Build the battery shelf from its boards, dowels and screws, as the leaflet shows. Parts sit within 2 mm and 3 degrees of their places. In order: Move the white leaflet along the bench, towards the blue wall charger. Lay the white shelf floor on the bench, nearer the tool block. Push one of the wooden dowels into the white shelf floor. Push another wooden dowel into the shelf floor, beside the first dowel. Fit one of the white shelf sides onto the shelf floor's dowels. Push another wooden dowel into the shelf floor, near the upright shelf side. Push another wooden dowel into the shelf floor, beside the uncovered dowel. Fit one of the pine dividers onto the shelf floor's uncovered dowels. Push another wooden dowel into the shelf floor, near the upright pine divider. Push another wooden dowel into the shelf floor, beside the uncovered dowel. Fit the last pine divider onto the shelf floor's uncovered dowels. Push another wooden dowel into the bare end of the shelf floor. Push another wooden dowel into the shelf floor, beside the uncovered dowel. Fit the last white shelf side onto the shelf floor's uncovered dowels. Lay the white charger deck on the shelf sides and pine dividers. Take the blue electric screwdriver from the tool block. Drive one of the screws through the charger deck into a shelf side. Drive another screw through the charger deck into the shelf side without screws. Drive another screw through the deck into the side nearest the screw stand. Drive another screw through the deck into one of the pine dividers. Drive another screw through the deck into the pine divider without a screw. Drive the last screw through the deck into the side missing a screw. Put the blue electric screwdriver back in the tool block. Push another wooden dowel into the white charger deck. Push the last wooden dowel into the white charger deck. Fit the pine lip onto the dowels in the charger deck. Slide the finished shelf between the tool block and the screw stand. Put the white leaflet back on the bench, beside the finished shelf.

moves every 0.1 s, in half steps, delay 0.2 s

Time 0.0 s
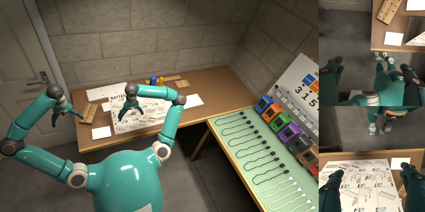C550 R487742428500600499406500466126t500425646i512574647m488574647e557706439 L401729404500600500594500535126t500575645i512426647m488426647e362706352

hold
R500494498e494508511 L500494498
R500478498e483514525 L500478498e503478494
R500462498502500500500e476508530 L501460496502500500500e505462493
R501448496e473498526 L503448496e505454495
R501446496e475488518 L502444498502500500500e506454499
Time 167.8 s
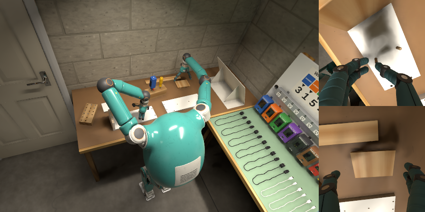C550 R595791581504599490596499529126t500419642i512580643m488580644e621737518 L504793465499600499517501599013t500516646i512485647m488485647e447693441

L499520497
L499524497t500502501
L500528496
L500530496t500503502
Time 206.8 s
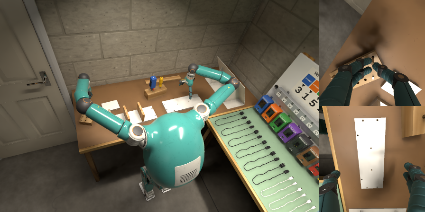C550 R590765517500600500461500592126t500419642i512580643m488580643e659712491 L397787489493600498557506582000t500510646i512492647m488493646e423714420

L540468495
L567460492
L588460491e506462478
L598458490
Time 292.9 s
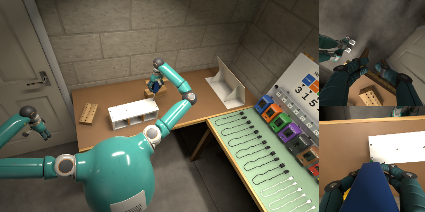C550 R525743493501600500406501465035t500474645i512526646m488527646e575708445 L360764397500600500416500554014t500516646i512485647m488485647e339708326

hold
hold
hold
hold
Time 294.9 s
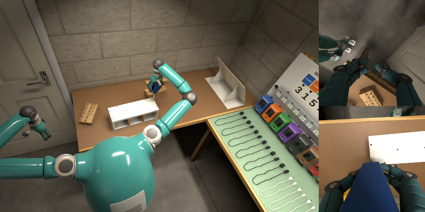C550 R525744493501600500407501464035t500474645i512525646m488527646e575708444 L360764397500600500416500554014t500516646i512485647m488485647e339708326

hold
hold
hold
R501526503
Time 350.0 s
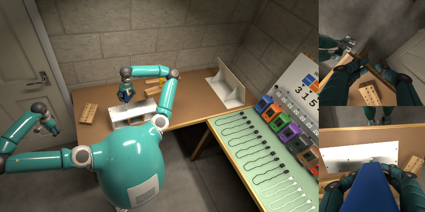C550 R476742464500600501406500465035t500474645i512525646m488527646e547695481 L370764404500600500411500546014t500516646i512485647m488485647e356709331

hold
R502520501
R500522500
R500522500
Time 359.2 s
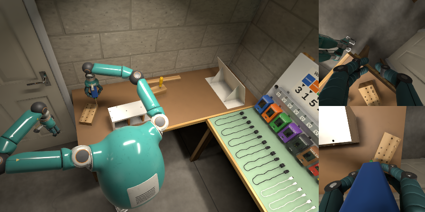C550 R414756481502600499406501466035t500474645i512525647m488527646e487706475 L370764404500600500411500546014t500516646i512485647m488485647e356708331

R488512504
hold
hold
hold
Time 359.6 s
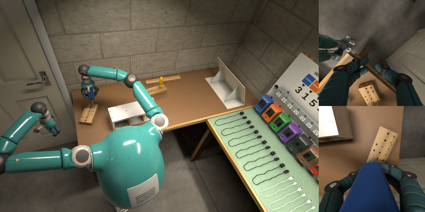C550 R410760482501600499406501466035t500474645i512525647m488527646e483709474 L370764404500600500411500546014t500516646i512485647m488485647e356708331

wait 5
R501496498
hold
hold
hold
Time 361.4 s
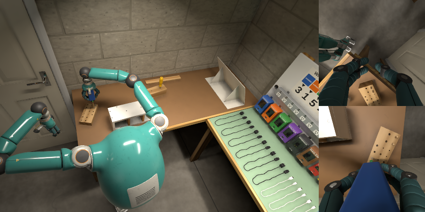C550 R411764480500600500406500466035t500474645i512525646m488527646e485711475 L370764404500600500411500546014t500516646i512485647m488485647e356708331

hold
hold
hold
hold
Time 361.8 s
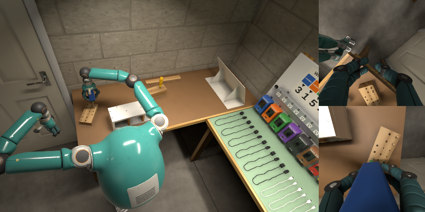C550 R411764481501600500406500466035t500474645i512525646m488527646e485711476 L370764404500600500411500546014t500516646i512485647m488485647e356708331

R500498500
R500486500e499488494
R498468499e497482491
R500452500e496476488
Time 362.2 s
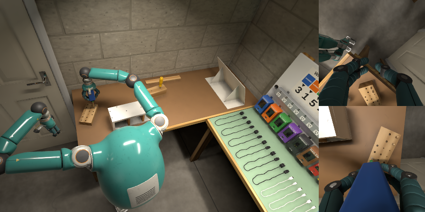C550 R412764481501600499406501466035t500474645i512525647m488527646e485711476 L370765404500600500411500546014t500516646i512485647m488485647e356708331

R501444498e496472485
R503438499
R514424497
R533416498
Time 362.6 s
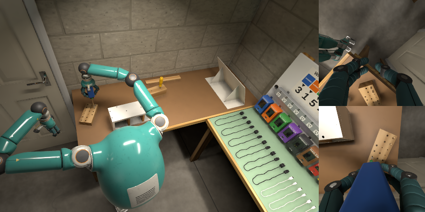C550 R412753481501600499406501466035t500474645i512525647m488527646e484705472 L370764404500600500411500546014t500516646i512485647m488485647e356708331

R566432497
R592454493e590466535
R604464494e605468534
R605464492497500501500e604476528
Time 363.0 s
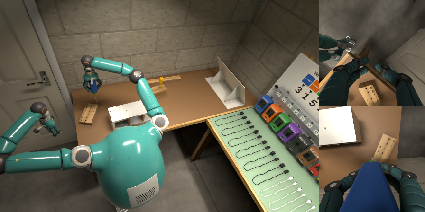C550 R424738480501600500406501466035t500474645i512525647m488527646e497697476 L370764404500600500411500546014t500516646i512485647m488485647e356708331

R603464491e600480521
R605468492
R608476492
R611488491
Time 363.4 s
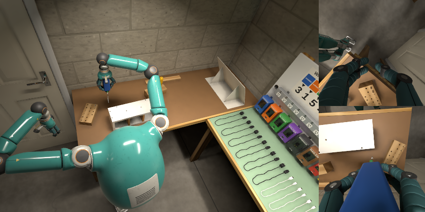C550 R447731478500600500406500466035t500474645i512525647m488527646e519692481 L370764404500600500411500546014t500516646i512485647m488485647e356708331

R611494491
R611496491e605504492
R609498493
R609500493
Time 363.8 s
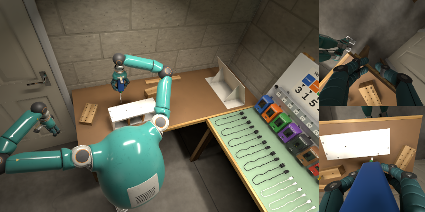C550 R471730476500600500406500466035t500474645i512525647m488527646e542693481 L370764404500600500411500546014t500516646i512485647m488485647e356708331

R608504492
R599508493
R574510495
R546508497
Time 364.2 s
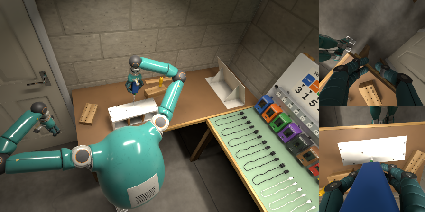C550 R491730475500600500406500466035t500474645i512525647m488527646e559696478 L370764404500600500411500546014t500516646i512485647m488485647e356708331

R520504499
hold
R500500500498500499500
hold
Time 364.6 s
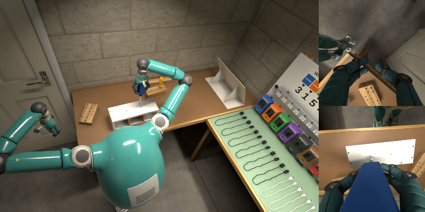C550 R500732475500600500406500466035t500474645i512525647m488527646e569700474 L370764404500600500411500546014t500516646i512485647m488485647e356708331

hold
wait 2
R506502502
R514508505
R514512505
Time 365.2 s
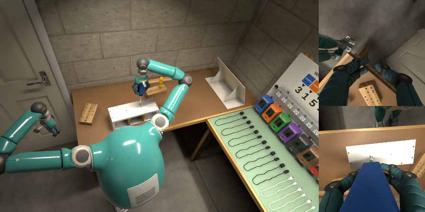C550 R500732475501600499406500466035t500474645i512525647m488527646e569700474 L370764404500600500411500546014t500516646i512485647m488485647e356708331

R508514503
R503514502
R502514501
R500514500
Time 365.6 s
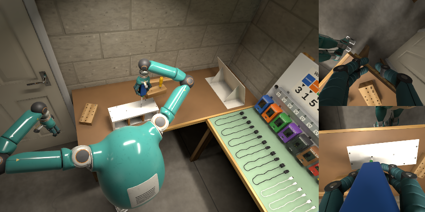C550 R502735475501600499406500466035t500474645i512525647m488527646e572701473 L370764404500600500411500546014t500516646i512485647m488485647e356708331

R500516500
R500514500
R500512500
R500510500
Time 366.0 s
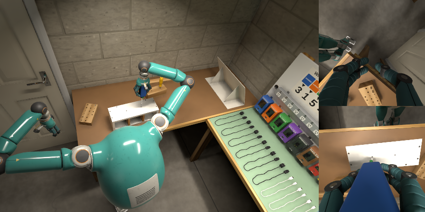C550 R502739476501600499406500466035t500474645i512525647m488527646e573703473 L370764404500600500411500546014t500516646i512485647m488485647e356708331

R501510498
R500512500
R500512500
hold
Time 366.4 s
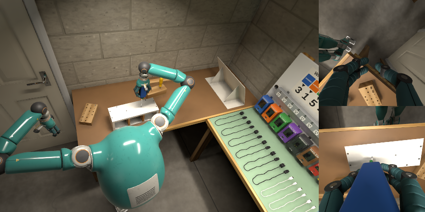C550 R502740475500600499406500466035t500474645i512525646m488527646e573703473 L370764404500600500411500546014t500516646i512485647m488485647e356708331

hold
hold
R500512500
hold
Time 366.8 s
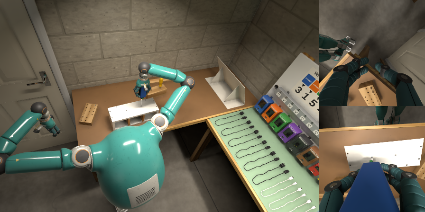C550 R502740476500600500406500466035t500474645i512525646m488527646e573703473 L370765404500600500411500546014t500516646i512485647m488485647e356708331

R501512498
R503514499
R502516501
R500516500
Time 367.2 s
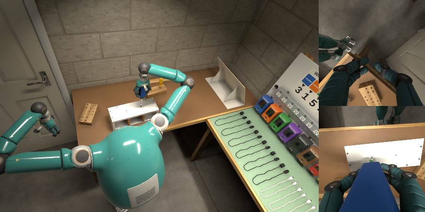C550 R502741475500600500406500466035t500474645i512525646m488527646e574703473 L370764404500600500411500546014t500516646i512485647m488485647e356708331

R500518500
R502520501
R502520501
R502522501
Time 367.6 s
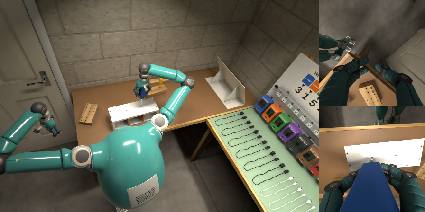C550 R502741475500600500406500466035t500474645i512525646m488527646e574703473 L370764404500600500411500546014t500516646i512485647m488485647e356708331

R502522501
R502524501
hold
hold
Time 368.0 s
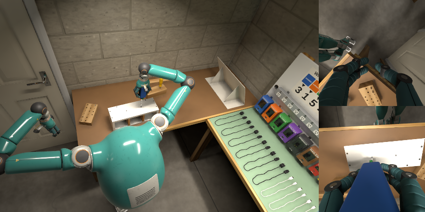C550 R502741475500600500406500466035t500474645i512525646m488527646e574703473 L370764404500600500411500546014t500516646i512485647m488485647e356708331

hold
hold
hold
hold
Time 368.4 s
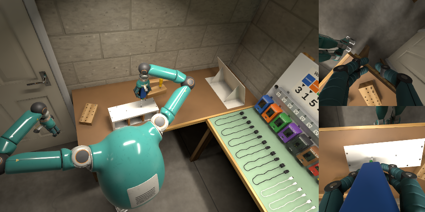C550 R502742476500600500406500465035t500474645i512525646m488527646e574703473 L370765404500600500411500546014t500516646i512485647m488485647e356708331

R500520500
R500520500
R502522501
R502522501
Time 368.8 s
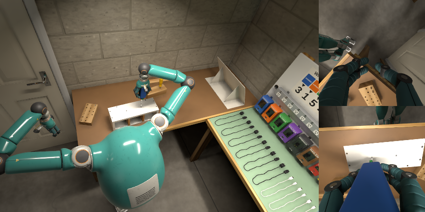C550 R502742475500600500406500465035t500474645i512525646m488527646e574704473 L370764404500600500411500546014t500516646i512485647m488485647e356708331

R502522501498502499500
R502524501
R502524501
R502524501
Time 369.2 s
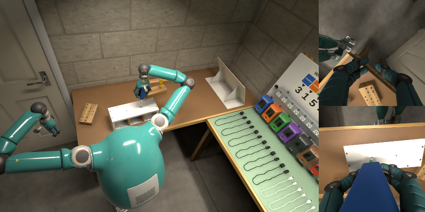C550 R502742475500600500406500465035t500474645i512525646m488527646e574704473 L370764404500600500411500546014t500516646i512485647m488485647e356708331

R502526501
R502526501
R502526501
R502528501
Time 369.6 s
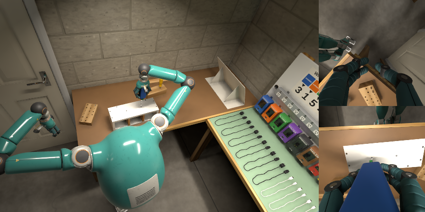C550 R502743475500600500406500465035t500474645i512525646m488527646e574704473 L370764404500600500411500546014t500516646i512485647m488485647e356708331

Re505500496
R502528501
hold
hold
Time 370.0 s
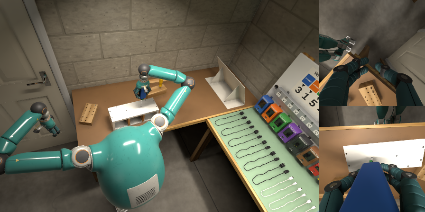C550 R502743475500600500406500465035t500474645i512525646m488527646e574703473 L370764404500600500411500546014t500516646i512485647m488485647e356708331

hold
hold
R502526501
hold
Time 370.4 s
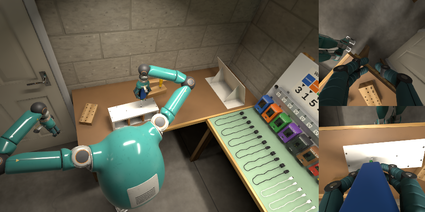C550 R502744475500600501406500465035t500474645i512525646m488527646e574703473 L370764404500600500411500546014t500516646i512485647m488485647e356708331

R502526501
hold
R502526501
hold
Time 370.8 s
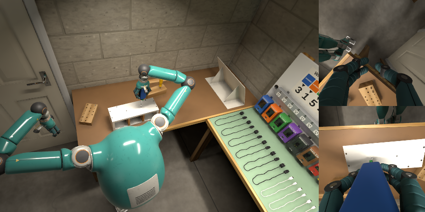C550 R502744475500600501406500465035t500474645i512525646m488527646e574703473 L370764404500600500411500546014t500516646i512485647m488485647e356708331

R503528502
hold
hold
R501528503
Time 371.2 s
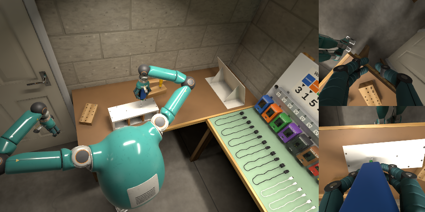C550 R502744475500600501406500465035t500474645i512525646m488527646e575703473 L370764404500600500411500546014t500516646i512485647m488485647e356708331

hold
R502528501
hold
R502528501
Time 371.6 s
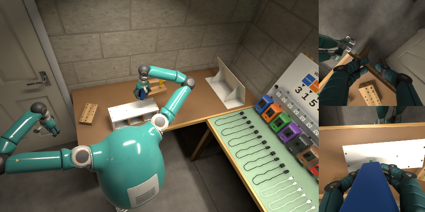C550 R502745475500600500407500464035t500474645i512525646m488527646e574703473 L370764404500600500411500546014t500516646i512485647m488485647e356708331

hold
hold
hold
hold
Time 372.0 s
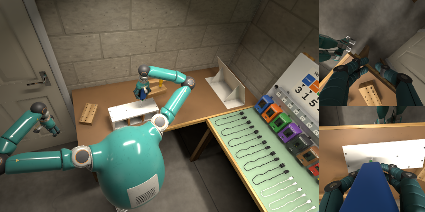C550 R502745475500600501407500464035t500474645i512525646m488527646e574703473 L370764404500600500411500546014t500516646i512485647m488485647e356708331

hold
R502526501
hold
R503526502
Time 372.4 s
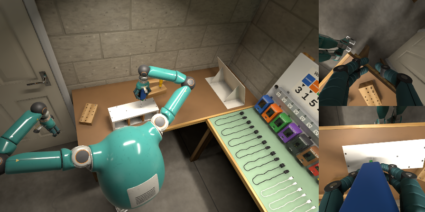C550 R502745475500600501407500464035t500474645i512525646m488527646e574704473 L370764404500600500411500546014t500516646i512485647m488485647e356708331

hold
R502526501
R502528501
hold
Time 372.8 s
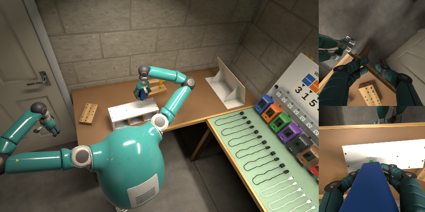C550 R502745475500600500407500464035t500474645i512525646m488527646e575704473 L370764404500600500411500546014t500516646i512485647m488485647e356708331

hold
R502528501
hold
R502528501
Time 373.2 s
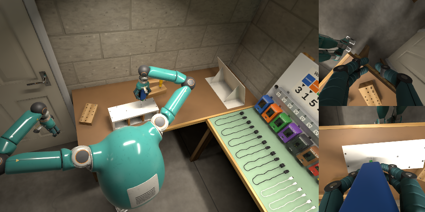C550 R502746475500600501407500464035t500474645i512525646m488527646e575704473 L370764404500600500411500546014t500516646i512485647m488485647e356708331

hold
hold
hold
hold
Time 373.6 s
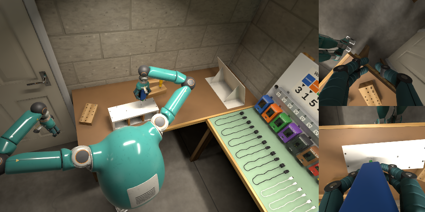C550 R502746475500600501407500464035t500473645i512525646m488527646e575704473 L370764404500600500411500546014t500516646i512485647m488485647e356708331

R502530501
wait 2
R502514504
R501496503
R496476502
R483456503
R447462507
